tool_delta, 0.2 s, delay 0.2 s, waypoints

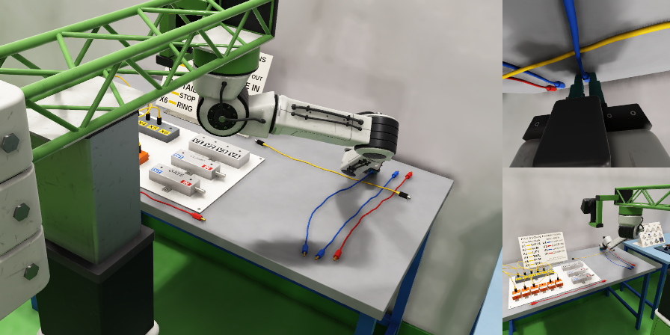R 486 943 1572, 42 71 56, -80 0 60, 15. Base. Camera 1813, 4 53 85, 100 -8 0

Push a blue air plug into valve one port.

R481517477500500500485 B499500500
